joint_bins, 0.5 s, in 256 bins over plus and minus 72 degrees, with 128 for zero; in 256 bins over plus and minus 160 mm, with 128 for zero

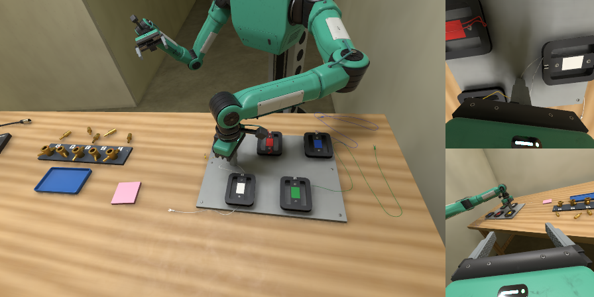R joints 25 28 8 114 -86 78 -26, 574 -231 185, 40 90 -15, 90 -42 -15, 110. L joints 83 44 -79 69 -97 93 -48, 720 377 30, 0 0 -100, 95 30 0, 0. Torso joints 494. Camera 1005 724 586, -40 -55 -74, -71 70 -13

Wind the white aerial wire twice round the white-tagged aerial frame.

128 128 128 128 128 128 128 255 128 122 130 124 126 129 183 0 128
